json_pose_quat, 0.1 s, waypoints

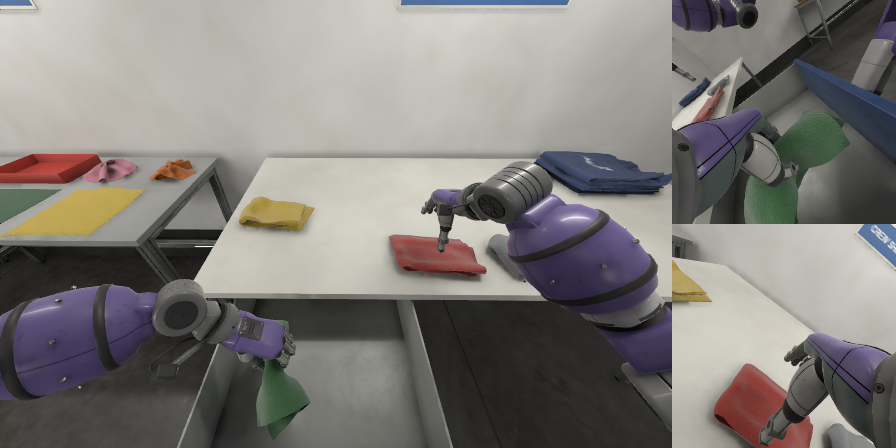R 587 -232 937, 14 0 -99, 99 1 14, 96, tips 15 -12 123, 21 104 125, 4 106 125, -13 107 122. L 351 134 773, 0 -2 -100, 0 100 -2, 14, tips 23 -36 123, 20 -67 125, 4 -63 125, -12 -61 122. Base. Head 0 40. Camera 182 0 1289, 76 0 -65, 0 -100 0
{"right": {"position": [0.587, -0.232, 0.937], "rotation": [0.050, 0.702, 0.709, 0.051], "gripper": 0.096, "thumb": [0.015, -0.012, 0.123], "index": [0.021, 0.104, 0.125], "middle": [0.004, 0.106, 0.125], "ring": [-0.013, 0.107, 0.122]}, "left": {"position": [0.351, 0.134, 0.773], "rotation": [0.001, 0.001, 1.000, -0.009], "gripper": 0.014, "thumb": [0.023, -0.036, 0.123], "index": [0.020, -0.067, 0.125], "middle": [0.004, -0.063, 0.125], "ring": [-0.012, -0.061, 0.122]}, "base": [0.000, 0.000, 0.000], "head": [0.001, 0.701]}

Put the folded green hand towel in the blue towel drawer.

{"right": {"position": [0.586, -0.233, 0.937], "gripper": 0.095, "thumb": [0.015, -0.013, 0.122], "index": [0.021, 0.106, 0.124]}, "left": {"position": [0.350, 0.134, 0.737], "rotation": [0.003, -0.006, 1.000, -0.008], "gripper": 0.000, "thumb": [0.018, -0.054, 0.115], "index": [0.021, -0.049, 0.120], "middle": [0.004, -0.058, 0.122], "ring": [-0.012, -0.059, 0.122]}, "head": [0.007, 0.701]}
